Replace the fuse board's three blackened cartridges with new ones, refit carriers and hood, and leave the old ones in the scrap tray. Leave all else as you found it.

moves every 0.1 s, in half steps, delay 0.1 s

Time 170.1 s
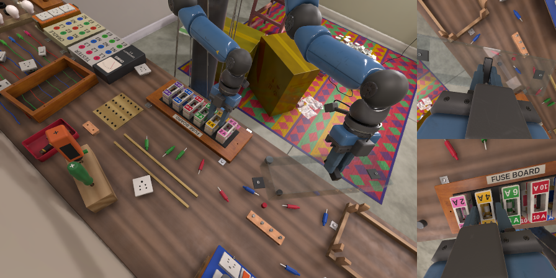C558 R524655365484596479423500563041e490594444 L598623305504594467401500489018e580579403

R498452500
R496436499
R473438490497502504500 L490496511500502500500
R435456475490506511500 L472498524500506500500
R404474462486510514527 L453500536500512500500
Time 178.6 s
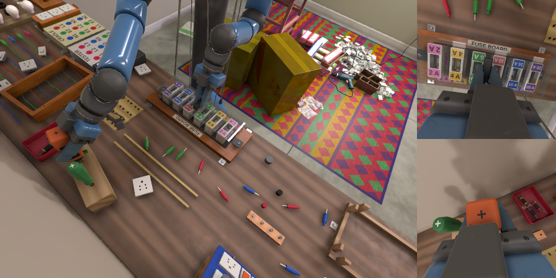C558 R416632314438564455442500581046e456579419 L509647377479594474423500563018e558612460

L498500514
L499498510
hold
hold
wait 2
L500500500
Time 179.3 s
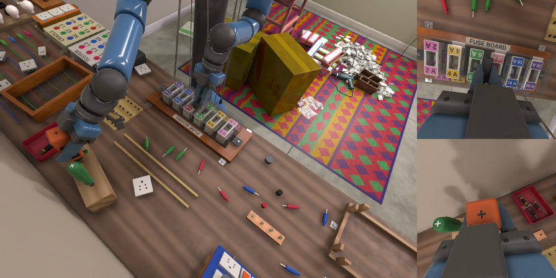C558 R416632314438564455442500581046e456579419 L509647378479594474423501563018e559612461

L500504498
L501506496
L500508498500500500522
hold
hold
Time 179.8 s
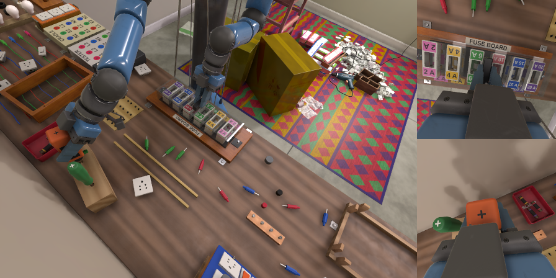C558 R416632314438564455442500581046e456579419 L509649378479594474423500563018e559612461

hold
hold
hold
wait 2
R500476500 L500478500
R500450500 L500454500
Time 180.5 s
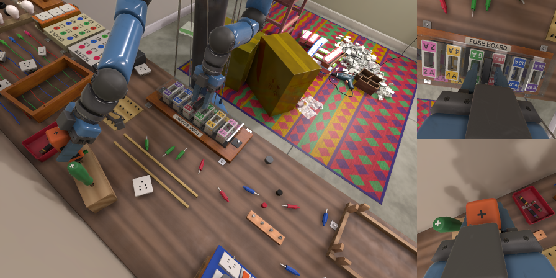C558 R416632314438564455442500581046e456579419 L509649378479594474423500563040e559612461

R500418500 L497436494
R506404503 L493430489498502502500
R525412510498492502500 L492446487494510511500
R548436517500482502500 L488468486493518521460
R573464528500474500500 L488480486490522525500
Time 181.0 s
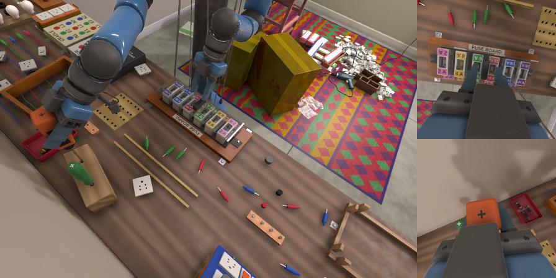C558 R420612315440564453438500579046e458585424 L507634375472592473426498567040e557611456

R592478533500466500500 L486482484490524525500
R600486536500464500500 L486482484490524525500
R600486536498464500500 L484482482490522525500
R600488538498464500500 L482484481490522525500
R600488538500464500500 L483484479490522525500
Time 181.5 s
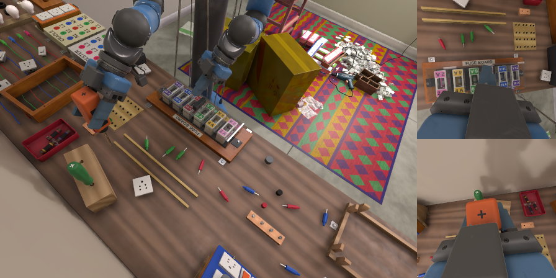C558 R445607325458564436417500555046e464597438 L503629370446580475444488582000e559611455

R600486536500464500500 L485484480490524525500
R600486536500464500500 L485484480488524527500
R596488536500466500500 L485482480488522527500
R584490532500470500500 L486482482490522525500
R563492525500476500500 L486482482490522525500
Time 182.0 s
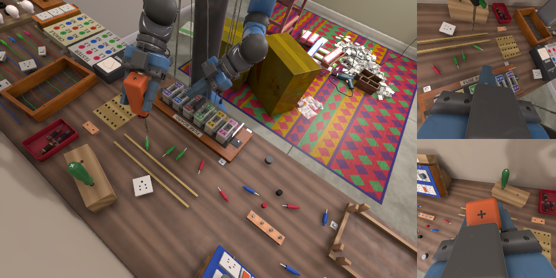C558 R471604334480564426403500526046e468602448 L498624365423562482467486593000e560610449

R542492516500484500500 L484484482490524525500
R521496507 L484484482490524525500
L486482482490522525500
L488482482490522525500
L488482484490524525500
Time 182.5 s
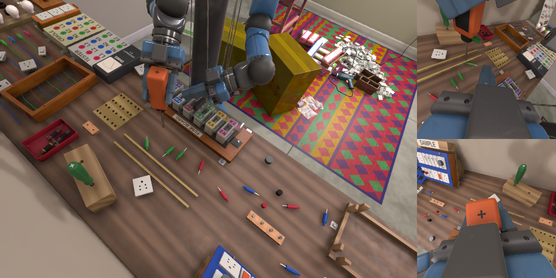C558 R479603337488565425401500516046e469603450 L494620359409540496492490599000e560607439

L488482484490522525500
L488482484490522525500
L492484487491518521500
L493488489494514515500
L497492495497508510500
